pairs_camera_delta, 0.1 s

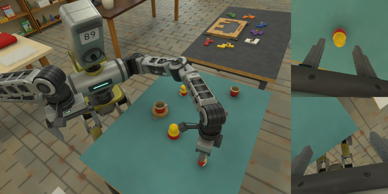R -224 106 610, 10 72 69, -88 39 -27, 110. L 217 203 674, 10 72 69, 45 -65 61, 53. Base. Camera 730, -10 -72 -69

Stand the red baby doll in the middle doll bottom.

R: position x=+0 y=+0 z=+0 | L: position x=+3 y=+16 z=+17 rotation rx=+0.0 ry=+0.0 rz=+0.0 | base forward=+0 left=+0 turn_left=+0.0
